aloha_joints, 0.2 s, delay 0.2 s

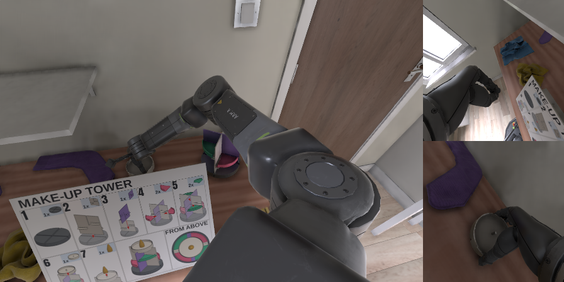R joints 79 35 -120 73 42 -40 90, 586 -274 17, 0 0 -100, 97 -25 0, 96, tips 15 -17 121, 21 111 122, 4 106 125, -12 101 121, -28 100 105. L joints 129 13 -111 104 101 -100 139, 411 74 383, 0 0 -100, -52 -85 0, 0, tips 14 -40 123, 23 -47 125, 7 -50 125, -10 -41 61, -21 -40 55. Torso joints 359. Base. Head -52 45. Camera 45 -65 673, 43 -56 -71, -79 -61 1
[2.257, 0.224, -1.945, 1.817, 1.765, -1.748, 2.420, 0.00, 0.014, -0.040, 0.123, 0.023, -0.047, 0.125, 0.007, -0.050, 0.125, -0.010, -0.041, 0.061, -0.021, -0.040, 0.055, 1.385, 0.618, -2.102, 1.272, 0.733, -0.690, 1.570, 1.00, 0.015, -0.017, 0.121, 0.021, 0.111, 0.122, 0.004, 0.106, 0.125, -0.012, 0.101, 0.121, -0.028, 0.100, 0.105, 0.359, 0.000, 0.000, 0.000, -0.910, 0.790]

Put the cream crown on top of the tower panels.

[2.258, 0.224, -1.944, 1.818, 1.766, -1.748, 2.421, 0.00, 0.015, -0.044, 0.122, 0.024, -0.050, 0.125, 0.007, -0.049, 0.125, -0.010, -0.042, 0.060, -0.021, -0.040, 0.055, 1.414, 0.647, -2.098, 1.324, 0.737, -0.716, 1.561, 0.99, 0.014, -0.001, 0.125, 0.021, 0.099, 0.127, 0.004, 0.099, 0.126, -0.012, 0.098, 0.122, -0.028, 0.100, 0.105, 0.359, 0.000, 0.000, 0.000, -0.910, 0.790]
